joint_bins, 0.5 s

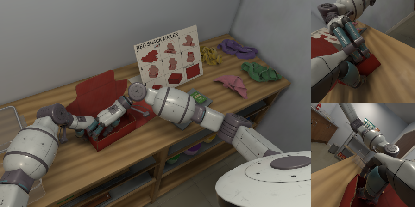R joints 80 26 -57 83 109 -59 -67, 740 98 83, 4 46 -89, -16 88 45, 39, tips 22 20 153, 31 80 153, 7 79 149. L joints 93 40 -76 80 102 -62 -60, 792 135 23, 7 0 -100, -2 100 0, 3, tips 23 -52 151, 30 -77 154, 5 -75 153. Torso joints 459. Base. Camera 115 306 1034, 52 -41 -75, -53 -84 10

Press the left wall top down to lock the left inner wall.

128 128 128 129 128 128 129 116 128 128 128 128 149 132 127 143 133 127 128 128 128 128 128 128 0 128 128 128 128 128 128 128 128 128 129 128 128 128
